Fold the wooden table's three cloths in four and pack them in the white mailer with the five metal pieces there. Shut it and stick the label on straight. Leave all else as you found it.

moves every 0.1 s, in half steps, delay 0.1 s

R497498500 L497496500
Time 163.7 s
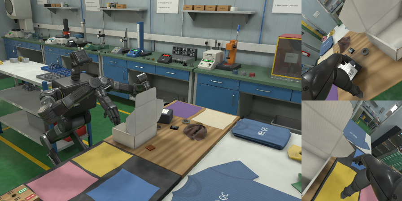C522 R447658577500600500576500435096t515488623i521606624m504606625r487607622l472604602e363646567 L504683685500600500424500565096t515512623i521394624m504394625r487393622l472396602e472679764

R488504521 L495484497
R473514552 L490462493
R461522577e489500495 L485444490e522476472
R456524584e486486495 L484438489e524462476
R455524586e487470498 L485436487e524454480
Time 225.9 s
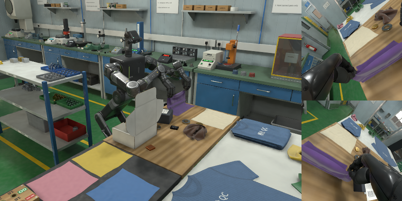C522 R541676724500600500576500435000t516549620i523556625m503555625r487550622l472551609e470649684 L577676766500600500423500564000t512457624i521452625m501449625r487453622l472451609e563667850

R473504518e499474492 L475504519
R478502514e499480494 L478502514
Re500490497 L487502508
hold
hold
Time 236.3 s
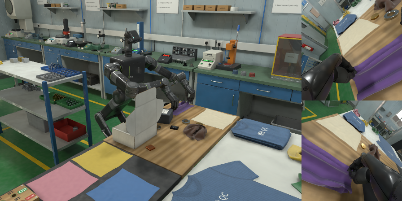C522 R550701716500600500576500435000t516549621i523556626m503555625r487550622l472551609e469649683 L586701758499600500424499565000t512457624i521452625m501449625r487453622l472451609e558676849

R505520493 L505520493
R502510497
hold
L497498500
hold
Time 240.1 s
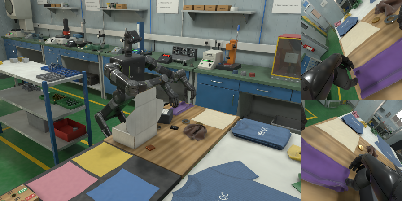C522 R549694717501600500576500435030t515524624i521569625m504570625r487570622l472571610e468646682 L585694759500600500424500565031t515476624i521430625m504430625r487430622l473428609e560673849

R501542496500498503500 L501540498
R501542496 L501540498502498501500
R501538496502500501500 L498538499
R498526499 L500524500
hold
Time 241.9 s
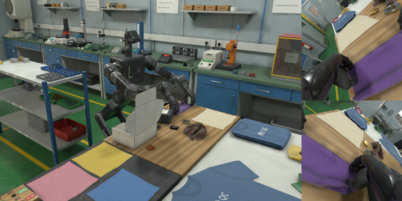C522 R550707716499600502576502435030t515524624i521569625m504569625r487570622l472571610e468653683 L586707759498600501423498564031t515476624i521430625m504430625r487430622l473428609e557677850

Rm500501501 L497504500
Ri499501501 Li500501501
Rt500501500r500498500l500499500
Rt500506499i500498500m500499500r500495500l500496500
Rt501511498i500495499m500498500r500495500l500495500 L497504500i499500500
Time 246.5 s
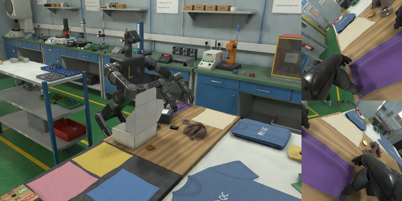C522 R544702721499600501577501436096t515490624i521603625m504601625r487604622l472602604e466653682 L580701764500600501424499565095t515509624i521399626m504398625r487399622l472399604e556675856

R516478487m500502500 L515476486
R523482482m500501500 L522480479
R525484478 L527484475i500499500
R523488477 L524488476
R518492481 L521490480
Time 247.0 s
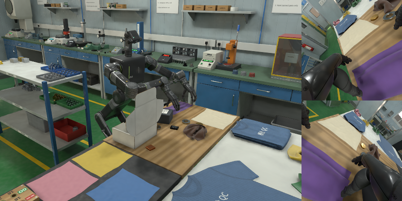C522 R549697717499600501577502436096t515490624i521603625m504603625r487604622l472602604e467650682 L585697760499600501424499565096t515510623i521398625m504396625r487396622l472398603e559674850

R510496490 L510494490
R502496497498500499500
hold
L497498500
hold
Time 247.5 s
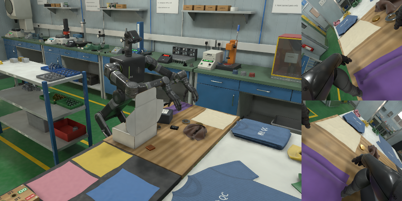C522 R551697715499600500577501436096t515490624i521603625m504603625r487604622l472602604e468649683 L587696758499600501424499565096t515510623i521398626m504396625r487396622l472398603e559674847

L503498500498504499500
L512494501497512498500
L523492502495520497500
L532490500493528495500
L536490498493534495500
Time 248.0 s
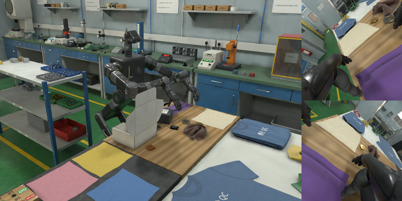C522 R551697715499600500577501436096t515490624i521603625m504603625r487604622l472602604e468649683 L590696758501600499430501571096t515510623i521398626m504396625r487396622l472398603e560673849

R498498499 L538488497491536496500
Re503492500 L539490496491534496500
L538492495491534496500
L536492494492534494500
L537492492490536493500
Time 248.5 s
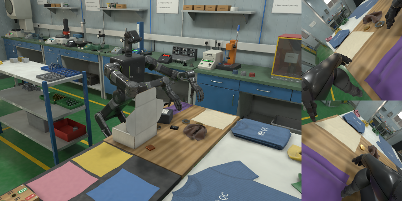C522 R551697715499600500577501436096t515490624i521603625m504603625r487604622l472602604e468648682 L600694757502600492453508588096t515510623i521398626m504396625r487396622l472398603e561670852

L536494491490534493500
L534496490492534494500
L534496487491534496500
L533498484490536498500
L531500483488534499500
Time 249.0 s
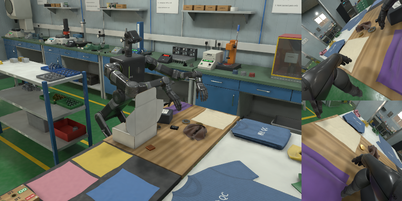C522 R551697715499600500577501436096t515490624i521603625m504603625r487604622l472602604e468648682 L609693754502599483481517597096t515510623i521398626m504396625r487396622l472398603e563668848

L531500483488534499500
L533502484487532501500
L533504481487534501500
L534506480487534501500
L534508480487534501500
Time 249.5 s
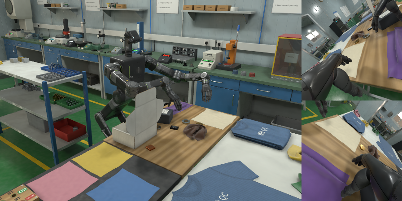C522 R551697715499600500577501436096t515490624i521603625m504603625r487604622l472602604e468648682 L617695749495596473508527596096t515510623i521398626m504396625r487396622l472398603e566667835

L533508481490530500500
L526508484490526500500
L515504489493518500500
hold
L497498500501502498500
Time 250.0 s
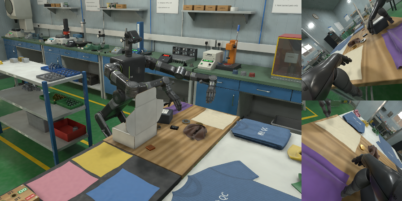C522 R551697715499600500577501436096t515490624i521603625m504603625r487604622l472602604e468648682 L624697744487593466527536589096t515510623i521398626m504396625r487396622l472398603e569651811

L495500504
Le500490490
hold
hold
hold
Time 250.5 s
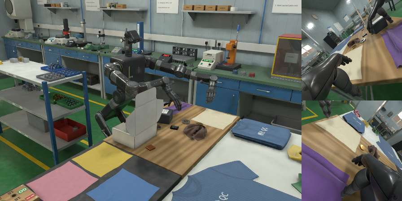C522 R551697715499600500577501436096t515490624i521603625m504603625r487604622l472602604e468648682 L624697745488594467528535589096t515510623i521398626m504396625r487396622l472398603e569646806

hold
hold
R493500503t500505501i500498501m500497500r500498500l500498501
R490504508t500510501i500492501m500491500r500492500l500493503
R485508511500502500500t500513500i500489500m500488500r500489500l500490504
R482508512t500510500i500490500m500488500r500489500l500489504
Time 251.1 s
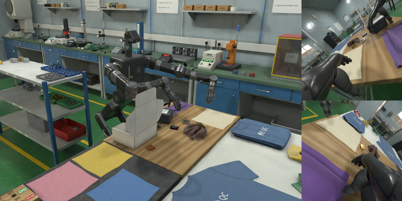C522 R550698716499600501577501436085t515497625i521598626m504598625r487599622l473596607e468649682 L624697745488594467528535589096t515510623i521398626m504396625r487396622l472398603e569647807

R481508513500502497500t500509499i500491499m500488500r500489500l499489501
R481510513t500511500i500489500m500488500r500489500l499490500
R484508513t500513500i500489500m500488500r500489500
R489506509t500512500i500488500m500488500r500489500l500493499
R492502504t500510500i500489500m500495500r500489500l500496500
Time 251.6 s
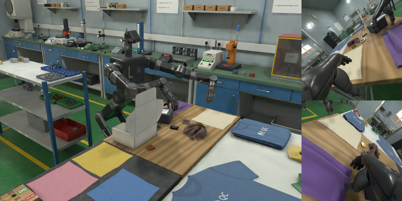C522 R546700719500600500576500435050t515515625i521581626m504579625r487582622l472579609e467651683 L624697745488594467528535589096t515510623i521398626m504396625r487396622l472398603e569647807

Rt500502500i500495500m500495500r500495499l500496500
Rt500502500i500496500m500497500r500495499
R497498500t500503499i500497499
Rt501515497i500491498m500496499
Rt500501500i500499500m500499500
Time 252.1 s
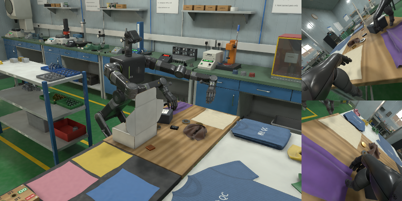C522 R546701719500600500576500435034t515522624i521571625m504572625r487572621l472574609e467651683 L624697745488594467528535589096t515510623i521398626m504396625r487396622l472398603e569647807

hold
Ri500504501m500501500
Rm500501500
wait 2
R497506500
R496514502
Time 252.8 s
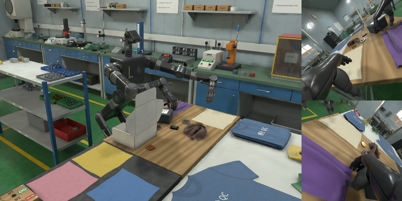C522 R546701720500600500576500435034t515522624i521571625m504571625r487572621l472574609e467651683 L624697745488594467528535589096t515510623i521398626m504396625r487396622l472398603e569647807

R494520501
R494520501
R496520499
R494518501500498500500
hold
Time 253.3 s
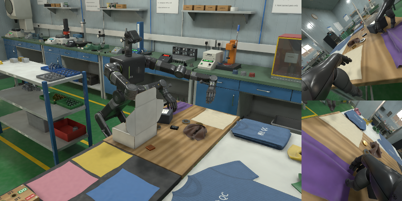C522 R545705720500600500576500435034t515522624i521571625m504571625r487572621l472574609e467654683 L624697745488594467528535589096t515510623i521398626m504396625r487396622l472398603e569647807

R497504500
hold
hold
hold
Rt500505500i500495500m500495500r500496500l500495500
hold
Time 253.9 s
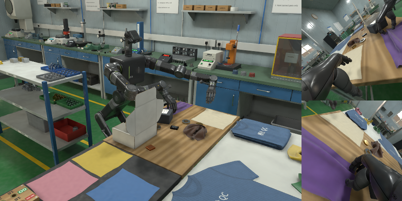C522 R545707720500600500577500436034t515522624i521571625m504571625r487572621l472574609e466655683 L624697745488594467528535589096t515510623i521398626m504396625r487396622l472398603e569647807

Rt500505500i500495500m500495500r500496500l500495500
Rt500504500i500495500m500495500r500496500l500495500
Rt500504500i500495500m500495500r500496500l500495500
Rt500504500i500495500m500495500r500496500l500495500
Rt500504500i500495500m500495500r500496500l500494500
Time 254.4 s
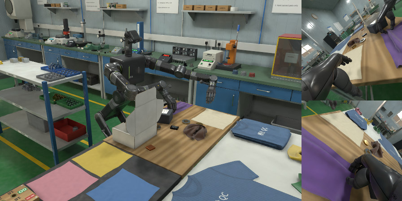C522 R545707720500600500577500436019t515529624i521563625m504563625r487565621l472566609e466655683 L624697745488594467528535589096t515510623i521398626m504396625r487396622l472398603e569647807

Rt500504500i500495500m500495500r500496500l500494500
Rt500504500i500494500m500495500r500496500l501494500
Rt500504500i500494500m500495500r500496500l501494500
Rt500504500i500494500m500495500r500496500l500494500
Rt500505500i500494500m500495500r500496500l500495500
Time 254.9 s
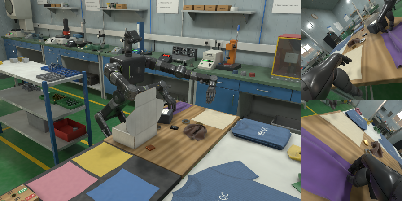C522 R545707720500600500577500436006t515535624i521555626m504556625r487559621l472557609e466655683 L624697745488594467528535589096t515510623i521398626m504396625r487396622l472398603e569647807

Rt500505500i500494499m500495500r500496500l500494500
Rt499505500i500494499m500495500r500496500
Rt499506500m500495500r500495500
Rt500508499r500495500
Rt501509497i499495498m500498498r500494500
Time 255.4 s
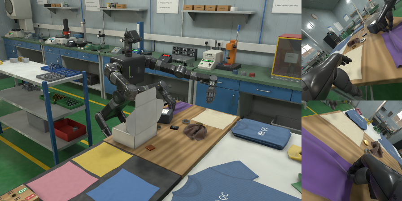C522 R545707720500600500577500436000t515537626i521551626m504550626r487553621l472550609e466655683 L624697745488594467528535589096t515510623i521398626m504396625r487396622l472398603e569647807

Rt501515495i499491497m501496497
Rt502519493i499488496m501495497
hold
hold
hold
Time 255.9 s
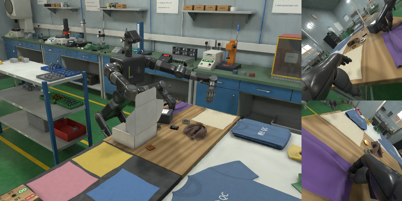C522 R545707720500600500577500436000t515539625i522550626m504549626r487547621l472549609e466655683 L624697745488594467528535589096t515510623i521398626m504396625r487396622l472398603e569647807

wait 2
R498490499
R498480499
R498474499498502499500
R498474499
R498476499e505484496
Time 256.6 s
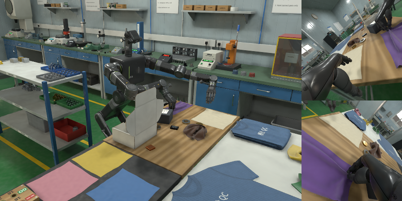C522 R545704720500600500576500435000t515539625i523550626m504549626r487547621l472549609e466654683 L624697745488594467528535589096t515510623i521398626m504396625r487396622l472398603e569647807

R498478499 Le502494494
R498484499
hold
hold
hold
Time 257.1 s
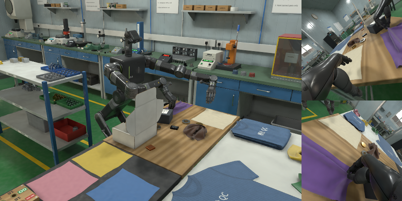C522 R546700720500600500576500435000t515539625i523550626m504549626r487547621l472549609e467651683 L624697745488594467528535589096t515510623i521398626m504396625r487396622l472398603e569647807

hold
R497498500495500494500
R494498501490500486500
R494498501483500479500
R494498501481500475500
R493498503478500472500
R493498503476500471500
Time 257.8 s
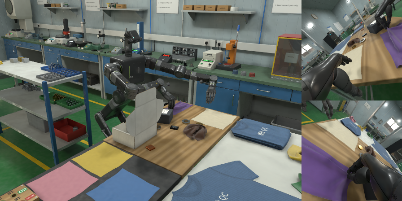C522 R546700719512599490575485436000t515539625i523550626m504549626r487547621l472549609e466653682 L624697745488594467528535589096t515510623i521398626m504396625r487396622l472398603e569647807

R495498504476500471500e504510505
R495498504478500472500 Le503494495
R495498504478500472500
R494500501478500472500
R494502501476500471500
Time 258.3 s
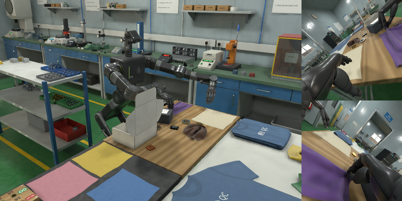C522 R546700720533590472569456442000t515539625i523550626m504549626r487547621l472549609e467655684 L624697745488594467528535589096t515510623i521398626m504396625r487396622l472398603e569647807

R494500501478500472500e508516513
R495498504482500477500 Le501492491
R496500502485500482500
hold
hold
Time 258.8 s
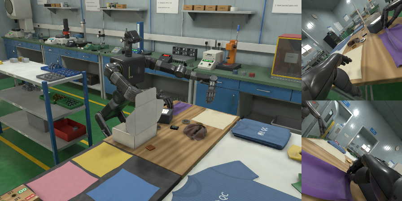C522 R546700719551575457557434452000t515539625i523550626m504549626r487547621l472549609e468659687 L624697745488594467528535589096t515510623i521398626m504396625r487396622l472398603e569646806

hold
hold
R503498495505500506500
R509500491511500512500
R513502485518500520500
R516506484520500524500
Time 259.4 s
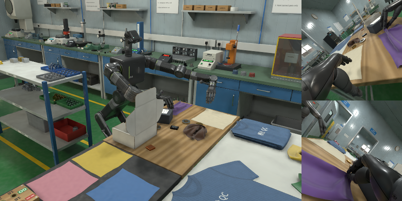C522 R547700719548578459559437450000t515539625i523550626m504549626r487547621l472549609e468659686 L624697745488594467528535589096t515510623i521398626m504397625r487396622l472398603e569646806

R516506484522500528500e499478487
R514506488522500528500 Le501502498
R510504490524500529500
R506506495524500529500
R502508494524500529500
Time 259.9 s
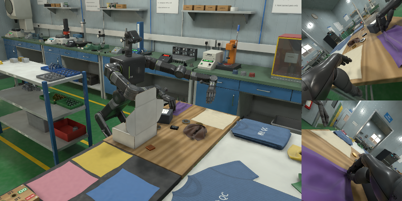C522 R550703716530592475570461440000t515539625i523550626m504549626r487547621l472549609e467654684 L624697745488594467528535589096t515510623i521398626m504397625r487396622l472398603e569647806

R500508497522500528500
R497506500522500528500
R496508502523500526500
R493506503520498521500e504490498
R493504503516500516500 Le502490494
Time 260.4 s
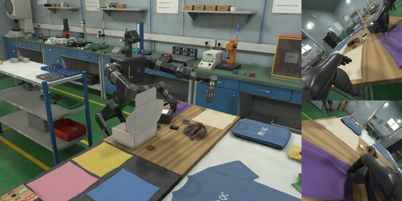C522 R550705717507600494576490436000t515540625i523550626m504549626r487547621l472549609e467653683 L624697745488594467528535589096t515510623i521398626m504397625r487396622l472398603e569648807

R494502501508500510500
R496498502
hold
hold
hold
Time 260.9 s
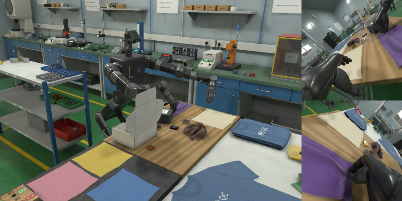C522 R549706717499600501576501436000t515540625i523550626m504549626r487547621l472549609e468651683 L624697745488594467528535589096t515510623i521398626m504397625r487396622l472398603e569646806

R498500499
R497504500
R497506500
R497506500
L494496501
R497502500
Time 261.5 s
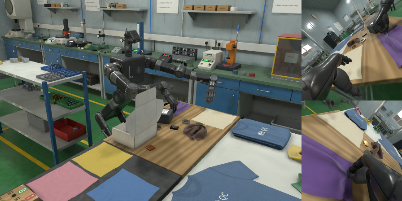C522 R549707717499600501576501435000t515540625i523550626m504549626r487547621l472549609e468652683 L624697745488594467528535589096t515510623i521398626m504397625r487396622l472398603e569646806

hold
hold
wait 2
R498502499t501515495i498492497m500497498r500502501l500501500
R500502497t501503498i499503500m500506500r500509501l499505500
R501502496t500490499i499514500m500515500r499516501l499516501
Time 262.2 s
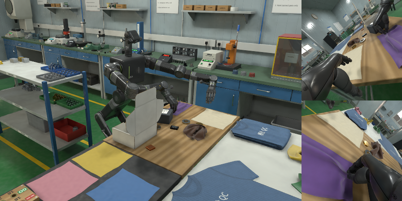C522 R549707717499600500576501435000t515540625i523551626m504549626r487547622l472549609e468652683 L623697745488594467528535589096t515510623i521398626m504397625r487396622l472398603e569647807

R502502497t500484499i500517500m500519500r500518501l500519500
R502502497t500482500i499520500m500518500r501511499
R502500497t500489500i498515499m500514500r501508499
R501500496t500497500i498511498m500509499l501504500
R501500496m500506500
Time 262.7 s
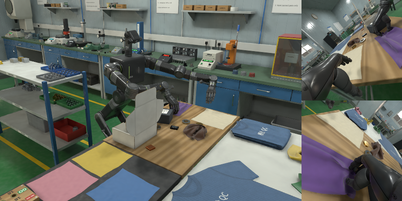C522 R550708717499600500576501436031t515524624i521570625m504570625r488566622l472569609e468652683 L623697745488594467528535589096t515510623i521398626m504397625r487396622l472398603e569648807

R501500496t500504500i500505500m500504500r500501500l500501500
R502500497t501510499i501497501m500499501r500499500 L494496501
R502500497t501514497i501492500m500496500
R502500497t501515496i501490500m500495500
R501502498
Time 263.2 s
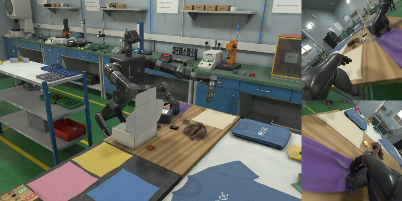C522 R551708715499600500576501435026t516531623i521573624m504573624r488569622l472571609e468652684 L623697745488594467528535590096t515510623i521398626m504397625r487396622l472398603e569649808

Rt500505499m500498500r500499500l500499500
R497500500t500499501i500499500l500498500
Rt500496502i500501500m500500501r500498500
Rt500495502m500500501r500498500l500498500
Rt500495502i500502501l500498500 Le502480487
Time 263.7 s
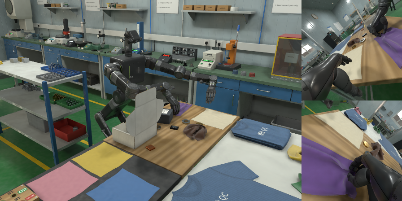C522 R551708715500600500576501435014t516538622i521567624m504569624r488567622l472569609e468652684 L623697745488594467528535589096t515510623i521398626m504397625r487396622l472398603e569649808

Rt499495502
Rr500499500
R497496500l500499500
R497486500r500498500
R497472500 Le500494497
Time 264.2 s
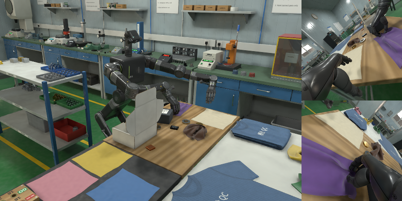C522 R551707715499600500576501435020t515533624i521569625m504569625r488565621l472567610e468652684 L623697745488594467528535589096t515510623i521398626m504397625r487396622l472398603e569647806

R497460500498494499500t500493500i500498500m500498500r500503500l501503500
R497454500498488499500t500492500i500501500m500500501r500506500l501505500
R498458503500482500500i500501500
R499464509501478498500t500496500i500501500
R500470514501476498500m500501500
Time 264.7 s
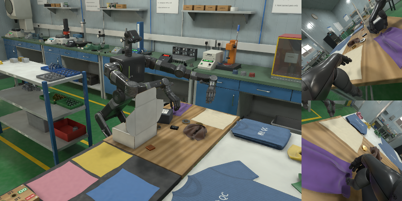C522 R551699716499600500581501442028t515525624i521569625m504569626r488569622l473571610e468648682 L623697745488594467528535589096t515510623i521398626m504397625r487396622l472398603e569646806

R501476520500476500500
R501484520500478500500
R500490517500482500500
hold
R498496503
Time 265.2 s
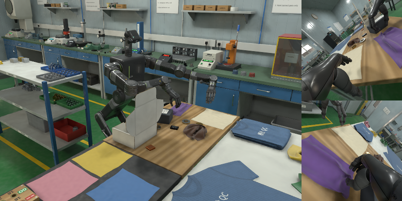C522 R552695720500600500590500457030t515524624i521569625m504570626r488570622l473572610e467645681 L623697745488594467528535589096t515510623i521398626m504397625r487396622l472398603e569646806

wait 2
R495502494500502500500
R494506488500504500500
R491510481500508497500
R491512481500512497500
R490516483498512499500e495504497
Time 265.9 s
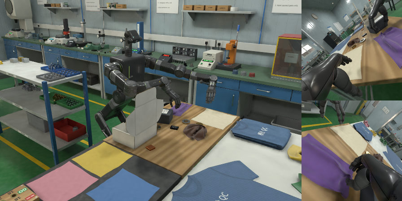C522 R551696718501600500589499454030t515524624i521569625m504570626r488570622l473572610e466646680 L624697745488594467528535589096t515510623i521398626m504397625r487396622l472398603e569646806

R493518485500512500500 Le500500500
R494520488500510500500
R495522494500508500500
R493526495
R494528498
